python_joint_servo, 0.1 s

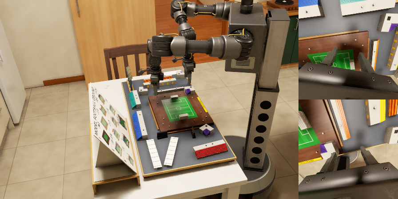R joints 96 -3 -114 118 -66 -6 7, 357 -17 119, 1 1 -100, 38 -93 0, 71. L joints 100 23 -116 102 -66 5 -9, 514 186 143, -1 0 -100, 7 -100 0, 64. Torso joints 737. Base. Camera 147 1646 1090, 23 -80 -56, -97 -24 -6
right.servo_j([1.684, -0.056, -1.982, 2.068, -1.147, -0.104, 0.121])
right.gripper.move(0.071)
left.servo_j([1.737, 0.408, -2.025, 1.777, -1.160, 0.079, -0.152])
left.gripper.move(0.064)
torso.move(0.737)
base.move(0.000, 0.000, 0.000)

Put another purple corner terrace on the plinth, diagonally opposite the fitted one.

right.servo_j([1.677, 0.109, -2.024, 2.092, -1.132, -0.124, 0.017])
left.servo_j([1.683, 0.259, -2.024, 1.503, -1.151, 0.143, -0.174])
